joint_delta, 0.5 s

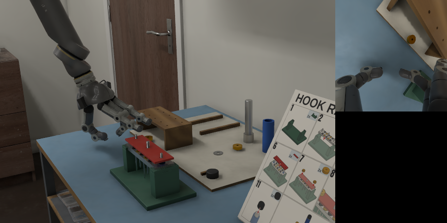R joints -41 38 -20 127 -46 14 120, 514 89 43, 26 -26 -93, 49 -79 36, 38, tips 0 -32 158, 30 118 163, 0 29 160, -30 123 159. Torso joints 772. Base. Camera -24 -1138 540, 49 82 -31, 85 -53 -5

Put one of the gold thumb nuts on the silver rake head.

R300638270512701249791501t500500500i500506495m500500500r500502498
